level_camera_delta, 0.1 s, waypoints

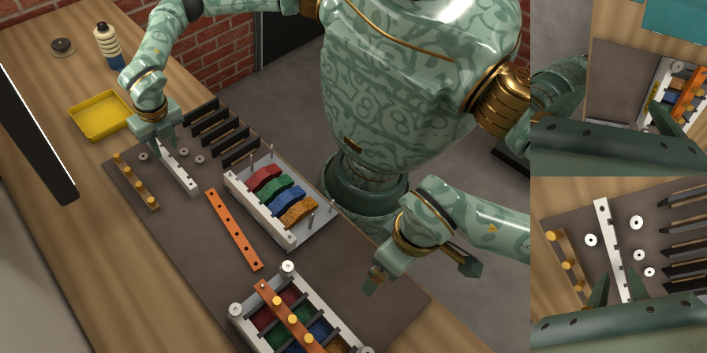R -236 709 576, 0 100 0, 77 0 64, 32. L 227 641 249, 0 100 0, -77 0 -64, 110. Base. Camera 1597, 1 82 57, 100 -1 0

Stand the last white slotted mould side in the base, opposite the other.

R500513500500500500501 L500501500500500499500 B500500501
